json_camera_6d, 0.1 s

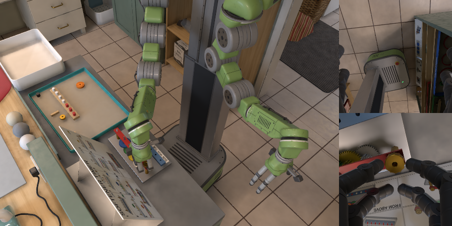R -107 199 1179, -3 63 78, 40 72 -57, 27, tips 18 -22 146, 18 21 146, -18 10 143, -18 -11 143. L 376 239 1123, -2 63 78, -86 38 -34, 126, tips 18 74 147, 18 -74 147, -18 -74 147, -18 74 147. Base. Camera 1135, 2 -63 -77
{"right": {"position": [-0.107, 0.199, 1.179], "rotation": [0.914, -0.299, 0.273, 0.404, 0.718, -0.567], "gripper": 0.027, "thumb": [0.018, -0.022, 0.146], "index": [0.018, 0.021, 0.146], "middle": [-0.018, 0.010, 0.143], "ring": [-0.018, -0.011, 0.143]}, "left": {"position": [0.376, 0.239, 1.123], "rotation": [0.506, 0.676, -0.535, -0.862, 0.380, -0.336], "gripper": 0.126, "thumb": [0.018, 0.074, 0.147], "index": [0.018, -0.074, 0.147], "middle": [-0.018, -0.074, 0.147], "ring": [-0.018, 0.074, 0.147]}, "base": [0.000, 0.000, 0.000]}

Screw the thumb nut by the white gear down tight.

{"right": {"position": [-0.101, 0.204, 1.173], "rotation": [0.597, -0.613, 0.518, 0.802, 0.474, -0.364], "gripper": 0.032, "thumb": [0.018, -0.025, 0.146], "index": [0.018, 0.024, 0.146], "middle": [-0.018, 0.022, 0.146], "ring": [-0.018, -0.022, 0.146]}, "left": {"position": [0.376, 0.239, 1.123], "rotation": [0.506, 0.676, -0.535, -0.862, 0.381, -0.335], "gripper": 0.126, "thumb": [0.018, 0.074, 0.147], "index": [0.018, -0.074, 0.147], "middle": [-0.018, -0.074, 0.147], "ring": [-0.018, 0.074, 0.147]}, "base": [0.000, 0.000, 0.000]}
